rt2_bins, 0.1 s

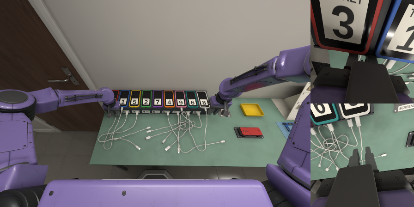R 472 -335 952, 0 0 -100, -2 -100 0, 18. L 528 272 840, 1 1 -100, -1 -100 -1, 22. Base. Head 0 55. Camera 122 0 1543, 57 0 -82, 0 -100 0

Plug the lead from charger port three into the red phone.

0 128 128 128 128 128 128 206 128 128 128 128 128 128 174 128 128 128 128 128
